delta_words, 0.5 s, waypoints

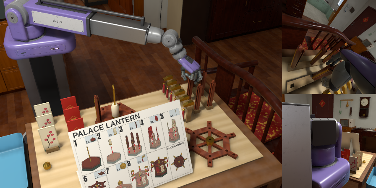R 230 856 1140, 0 100 -1, 90 0 -43, 38, tips 15 21 122, 24 74 123, 6 74 123, -8 31 78, -18 32 70. Base. Camera 1803, 0 64 77, 100 1 0

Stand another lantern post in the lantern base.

R down 4 close 12t501510500i499497500m498497501r500500499l501500500 B500500500
